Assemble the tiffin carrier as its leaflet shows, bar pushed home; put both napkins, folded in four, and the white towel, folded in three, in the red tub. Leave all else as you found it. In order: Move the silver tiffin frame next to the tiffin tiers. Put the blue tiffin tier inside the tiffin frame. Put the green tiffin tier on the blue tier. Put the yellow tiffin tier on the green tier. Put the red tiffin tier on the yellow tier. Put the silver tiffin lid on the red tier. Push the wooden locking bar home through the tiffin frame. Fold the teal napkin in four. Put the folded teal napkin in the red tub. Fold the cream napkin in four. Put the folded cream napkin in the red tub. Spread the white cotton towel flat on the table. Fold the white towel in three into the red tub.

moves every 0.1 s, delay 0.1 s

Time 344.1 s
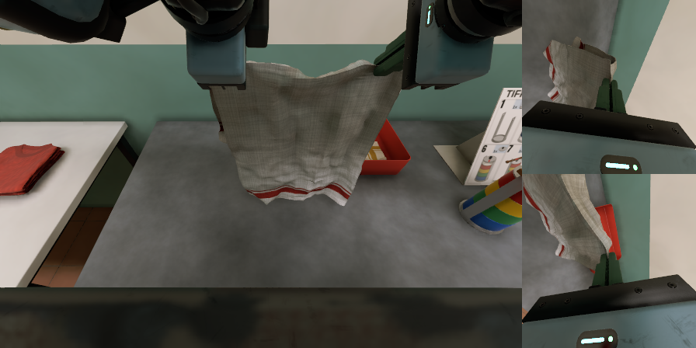C552 R545535327500570571500429570002e620508273 L491535325499571571500429571002e415505291 E500552

hold
hold
hold
hold
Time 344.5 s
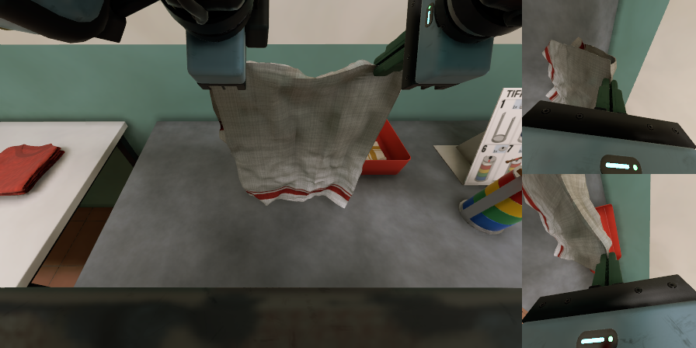C552 R545535327500570571500429570002e620508273 L491535325499571571500429571002e415505291 E500552

hold
hold
hold
hold
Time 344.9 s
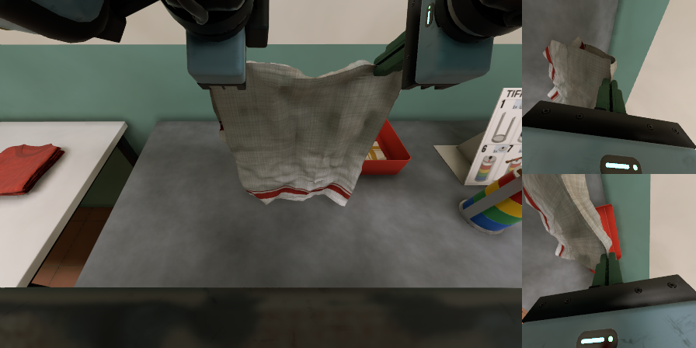C552 R545535327500570571500429570002e619508273 L491535325499571571500429571002e415505291 E500552

R503501499499499500500 L503501499501500499500
R507503497 L507503499
R513505496 L512505497
R516506496 L516506496
R517507495 L517506495
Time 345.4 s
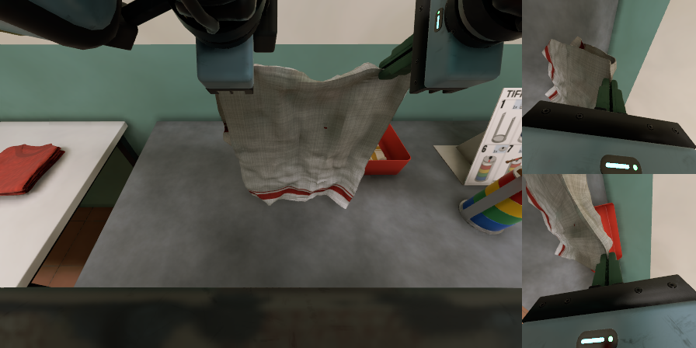C552 R548537326499571570499430571002e623509271 L494537324500570571500429570002e418506292 E500552

R517507495 L517507495
R517506495 L517507495
R516507495 L517507495
R516507496 L517506496e516492498
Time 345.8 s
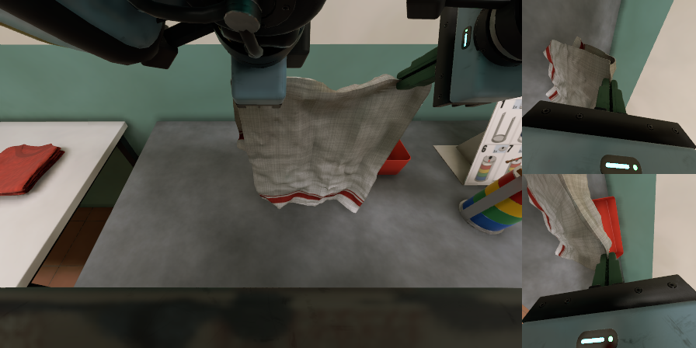C552 R555539324499571570499430571002e629514266 L501540322500570571500429570002e425505294 E500552

R517507496 L517506496e515487495
R517506495 L517506495500500499500e516490496
R516506495 L516507495
R513506496 L512506496
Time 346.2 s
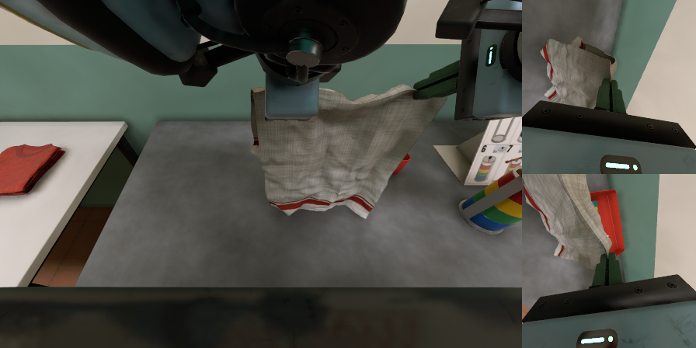C552 R562543323499571571499429571002e634519260 L508543320500570571499429570002e432502293 E500552

R509504498 L509503498
R504501499 L505501499
hold
R500500500
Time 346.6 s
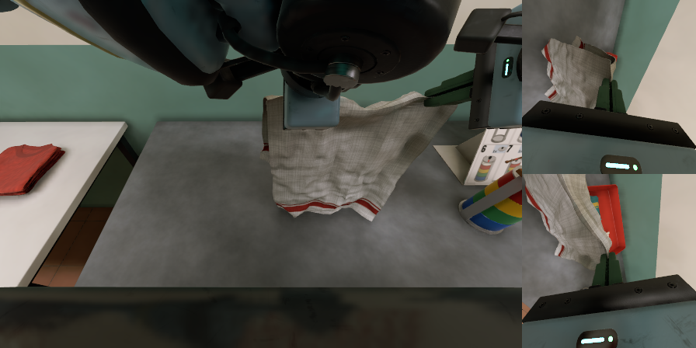C552 R567544322499571570499430571002e637522256 L512544319500570571499429570002e437502293 E500552

hold
hold
B502498500
B508492500
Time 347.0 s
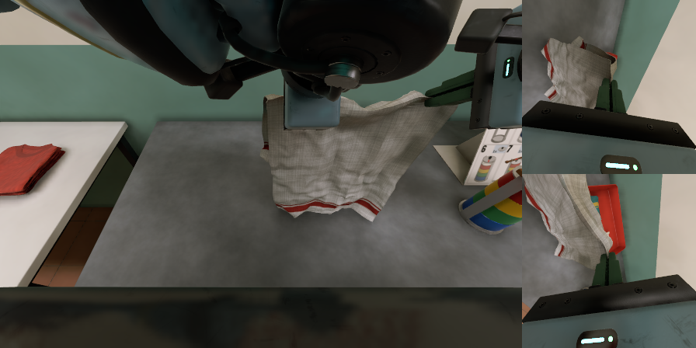C552 R567544322499571570499430571002e637522256 L513544319500570571499429570002e437502293 E500552

B515485500
B522478500
L503502503 B527472500
B531469500
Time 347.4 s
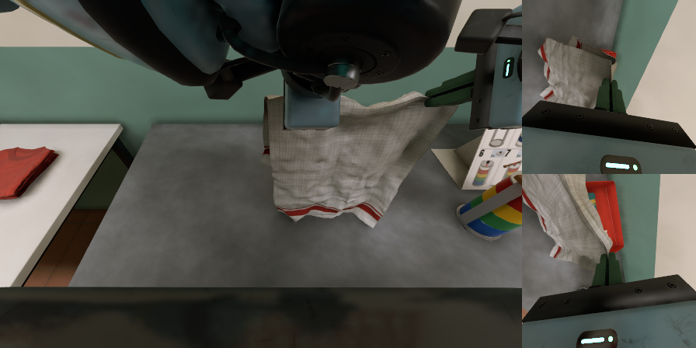C552 R567544322500571571499429571002e638522256 L513544319500570571499429570002e437502294 E500552

B533467500
B533466499
B532468499
B529471500
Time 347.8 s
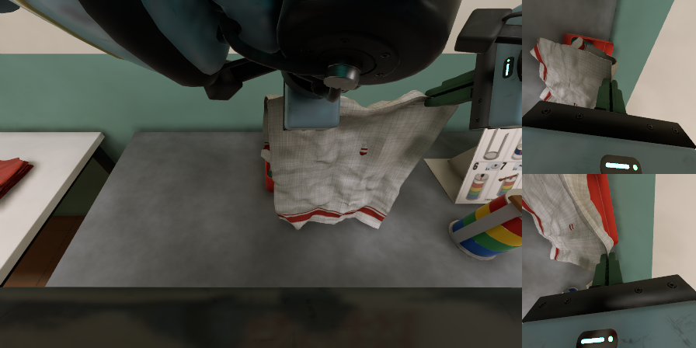C552 R567544322500571570499430571002e637522256 L512544319500570571499429570002e437502293 E500552

B524476500
B518482500
B511489500
B504495500
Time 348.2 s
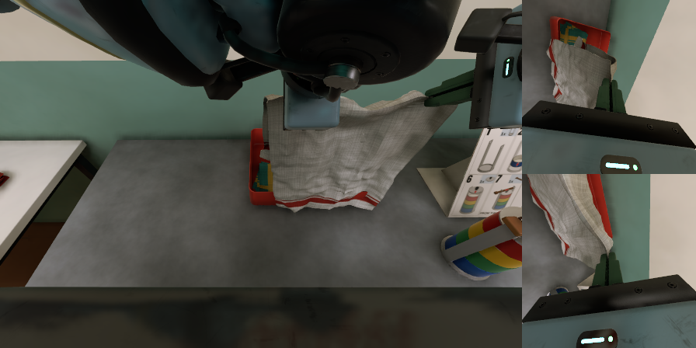C552 R567545322499571570499430571002e637522256 L512545319500571571499429571002e436502293 E500552

hold
hold
hold
hold
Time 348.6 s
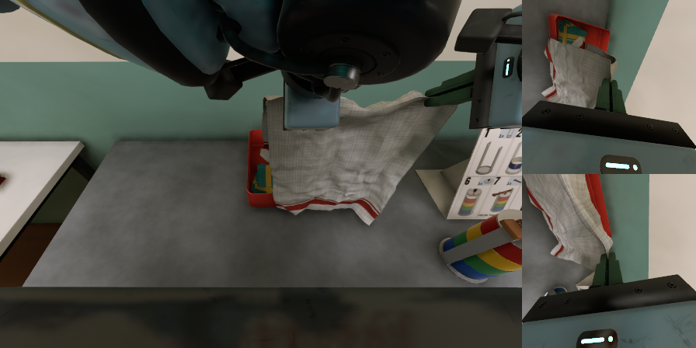C552 R567544322499571570499430571002e637522256 L512544319500570571499429570002e437502294 E500552

hold
hold
hold
hold
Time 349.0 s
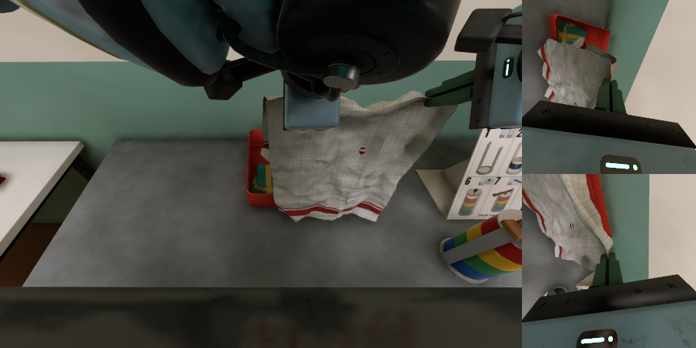C552 R567545322499571570499430571002e637522256 L512544319500570571499429570002e437502293 E500552

hold
hold
hold
hold
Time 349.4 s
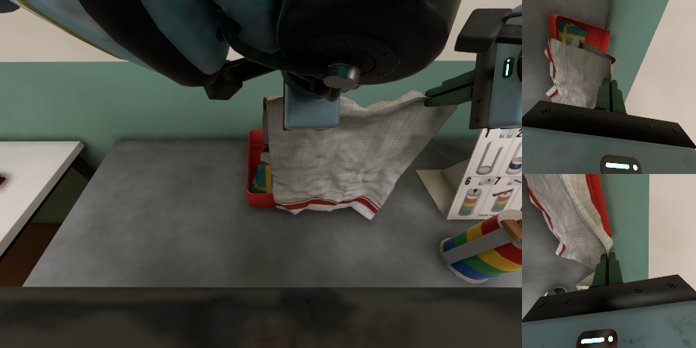C552 R567545322499571570499430571002e637522256 L512544319500570571499429570002e437502293 E500552

hold
hold
hold
hold
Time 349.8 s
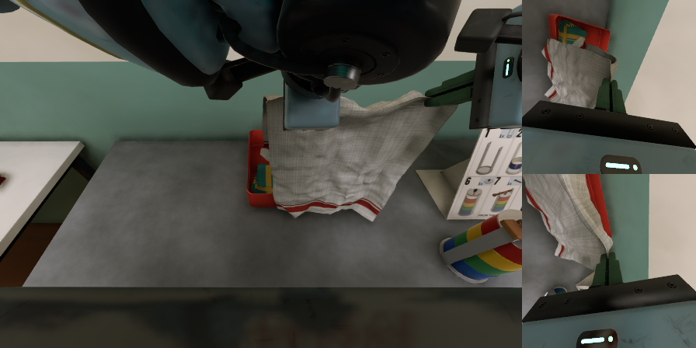C552 R567544322499571570499430571002e637522256 L512544319500570571499429570002e437502293 E500552

hold
hold
hold
hold
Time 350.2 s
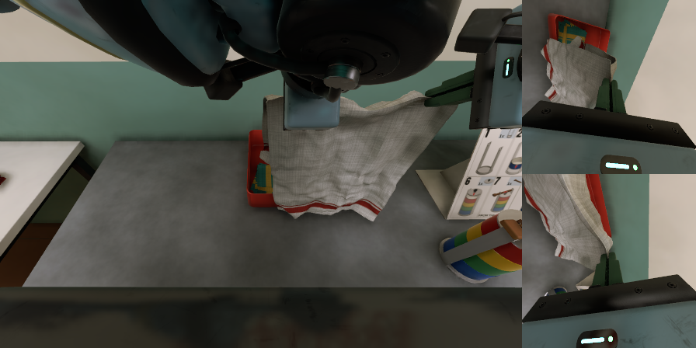C552 R567544322499571570499430571002e637522256 L512544319500570571499429570002e437502293 E500552

hold
hold
hold
hold
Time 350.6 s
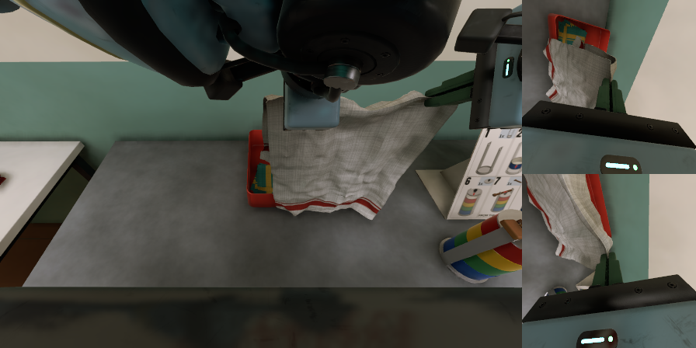C552 R567544322499571570499430571002e637522256 L512544319500570571499429570002e437502293 E500552

hold
hold
hold
hold
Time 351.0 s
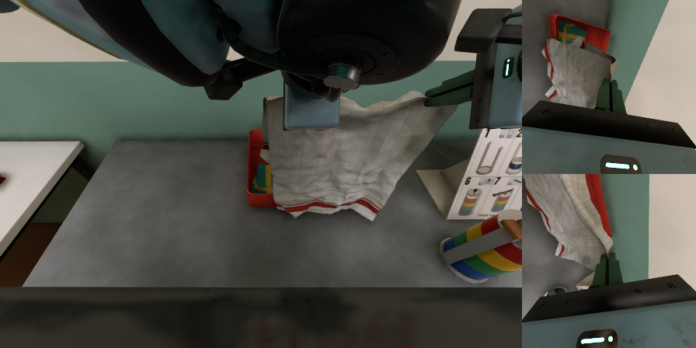C552 R567544322499571570499430571002e637522256 L512544319500570571499429570002e437502293 E500552

hold
R499500503 L499500503
R498500508501500500500 L498500507
R496500514 L496501514
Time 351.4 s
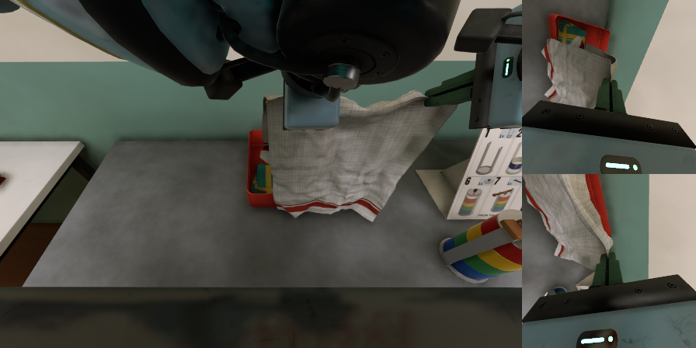C552 R566544323499571571499429571002e637522257 L512544320500570571499429570002e436503294 E500552

R495500518 L495500519
R495500521501500500500 L495500521501500500500
R496500522 L496500521
R497500521501500500500 L497500521501500500500
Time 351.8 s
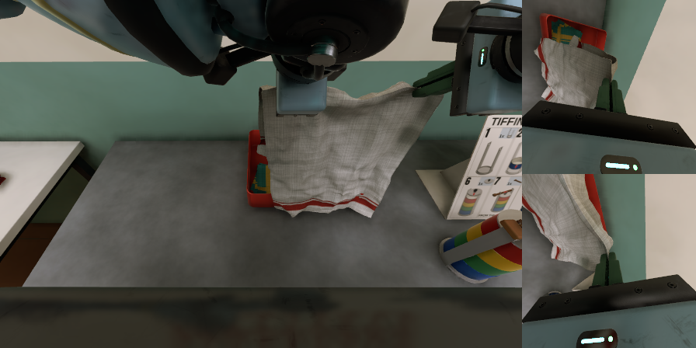C552 R565545330499570571499429570002e634522262 L510545328500570571499429570002e434505294 E500552

R499499521 L498499522501500500500
R500500521501500500500 L499499522501500500500
R500499522e494496507 L500499522502500500500
R500499521502500500500 L500499521
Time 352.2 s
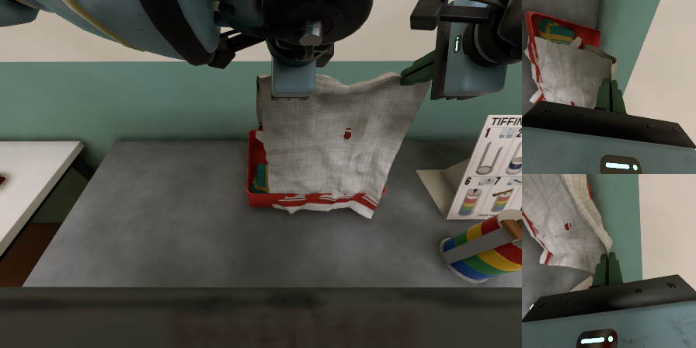C552 R564544340499569572500428569002e631521266 L510544337500569572499428569002e433507296 E500552

R500498521 L500499521
R500498521 L500498521501500500500
R499498522501500500500 L500498522502500500500
R500499522502500500500 L500498521
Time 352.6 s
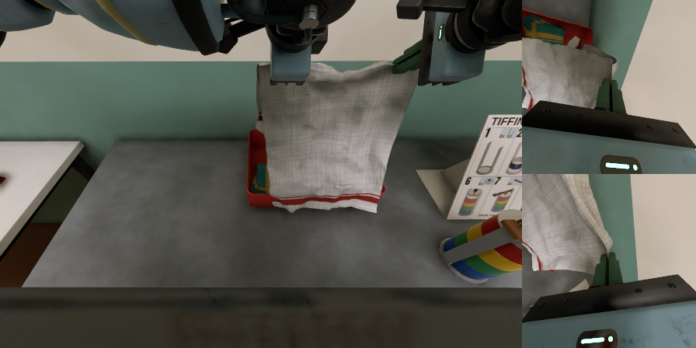C552 R564544348500568573500427568002e629520269 L510544345500568573499427568002e433508296 E500552

R500499520 L499498519
R500498515 L500499515501500500500
R500498510 L500499510
hold
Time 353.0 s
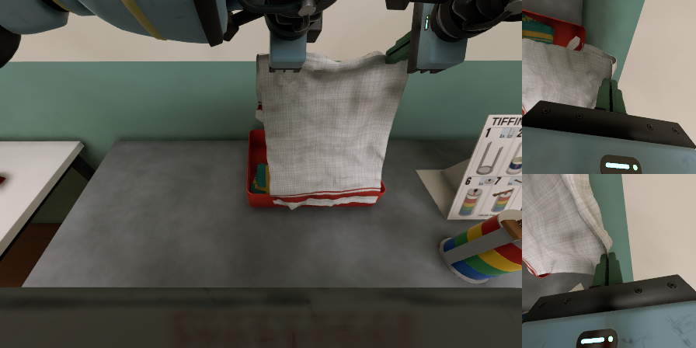C552 R564543356500567574500426567002e626521273 L509543354500567574499426567002e434510297 E500552

R500500501501500500500 L500500501
hold
L500500500
hold
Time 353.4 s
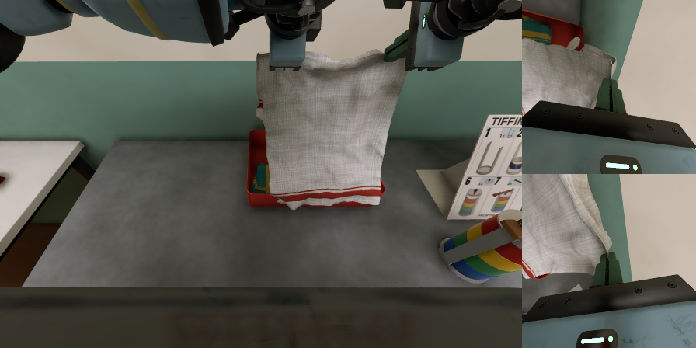C552 R564543358500567574500426567002e626521273 L509543355500567574499426567002e435510297 E500552

hold
hold
hold
hold
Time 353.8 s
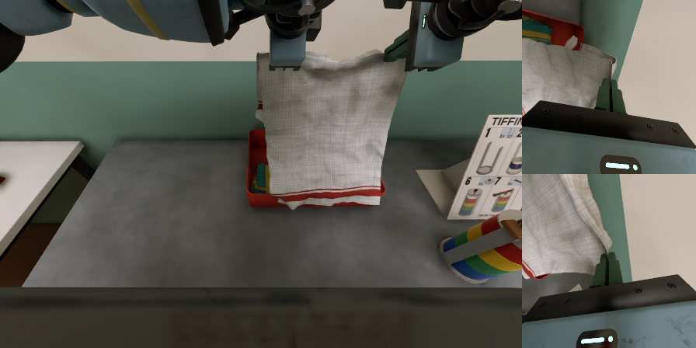C552 R564543358500567575500425567002e626521273 L509543355500567574499426567002e435510297 E500552

hold
hold
hold
hold
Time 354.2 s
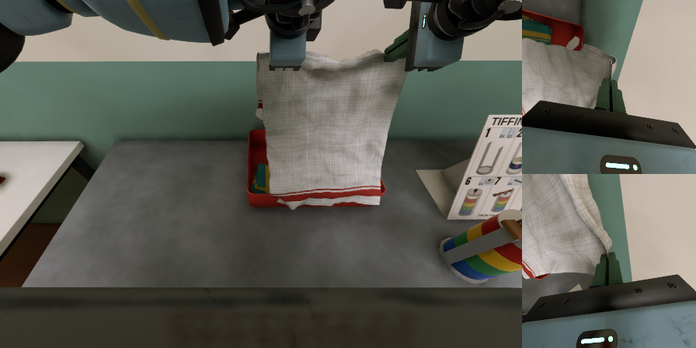C552 R564543358500567575500425567002e626521273 L509543355500567574499426567002e435510297 E500552

hold
hold
hold
hold
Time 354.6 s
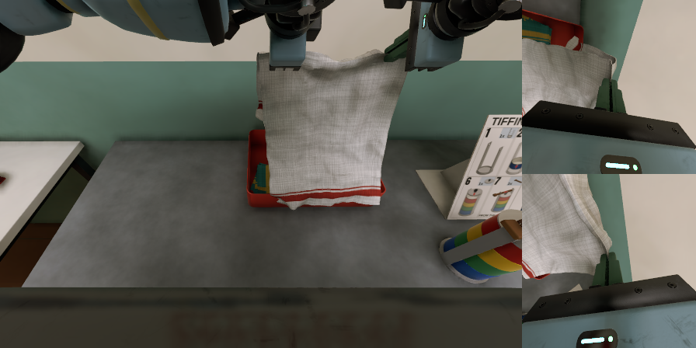C552 R564543358500567575500425567002e626521273 L509543355500567574499426567002e435510297 E500552

hold
hold
hold
hold
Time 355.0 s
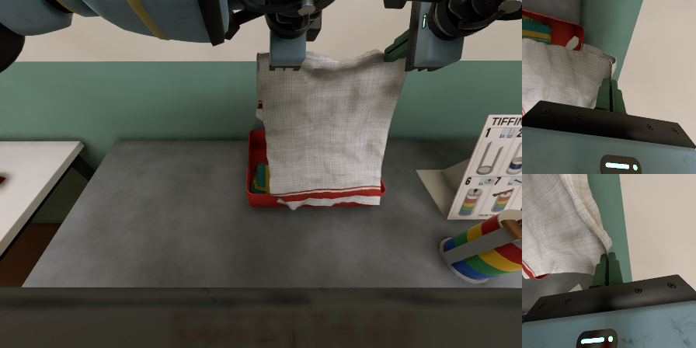C552 R564543358500567575500425567002e626521273 L509543355500567574499426567002e435510297 E500552

hold
hold
hold
hold
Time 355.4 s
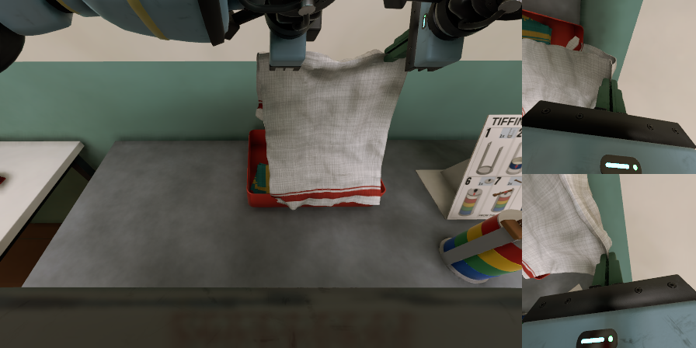C552 R564543358500567575500425567002e626521273 L509543355500567574499426567002e435510297 E500552

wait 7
R500500502 L500500503
R499501505 L499501506501500500500
R498504511 L499503511
R498505516501500500500 L498505516501500500500
R498506518 L497507518502500500500
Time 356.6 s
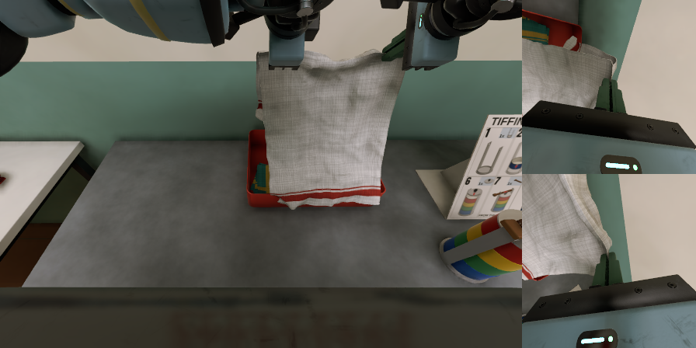C552 R563544360499567574500426567002e625521275 L509544357500567575499425567002e435511298 E500552

R498507519501500500500 L497507519
R497508518502500500500e493501508 L497507519
R498509518 L498508518501500500500
R499509518 L499509517502500500500
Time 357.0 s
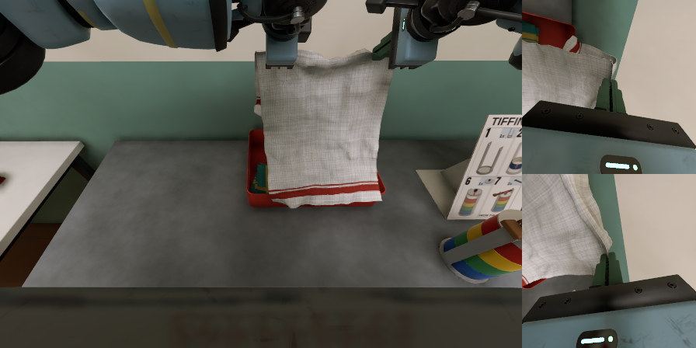C552 R562547369500565576500424565002e621522279 L508547366499565576500424565002e436515299 E500552

R499510517501500500500 L500510517
R500510516 L500511517501500500500
R500512516501500500500 L500511517
R500512516 L500512516501500500500
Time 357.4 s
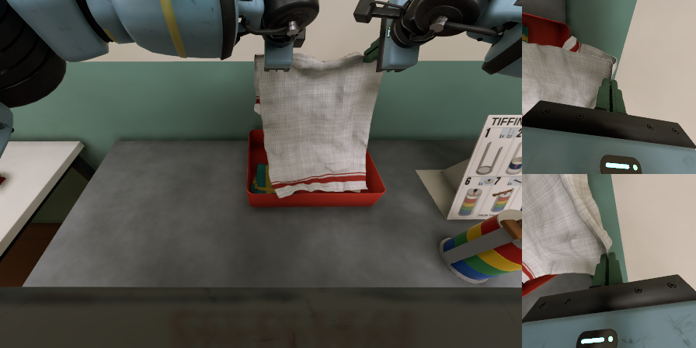C552 R562551375500565576500424565002e619524282 L508551373499564577500423564002e437518300 E500552

R500514515501500500500 L500513515501500500500
R500514514 L500514514
R500515514501499500500 L500514514501500500500
R500514514 L500514514502500500500
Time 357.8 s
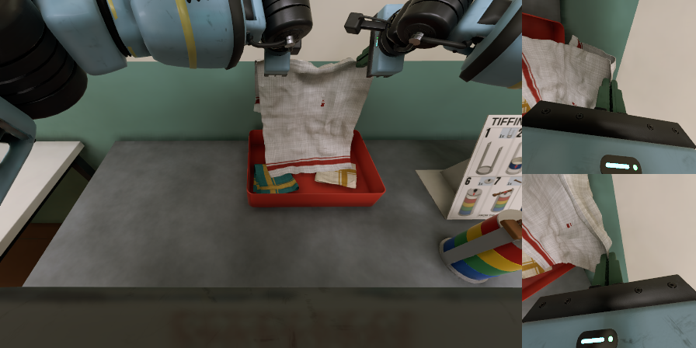C552 R562557382500564577500423564002e616527285 L508557380499564577500423564002e440522302 E500552

R500515512502500500500 L500515512
R500515511 L500516511
R500515510 L500514510501500499500
R500510507501500500500e496503504 L500511507
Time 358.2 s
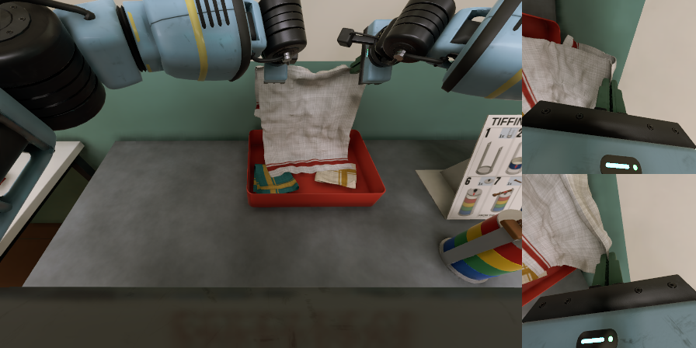C552 R562564388500562578500422562002e614531288 L508563385499562578499422562002e442526303 E500552

R500507504e498499501 L500506504501500500500
Re499500501 L500503501
hold
hold
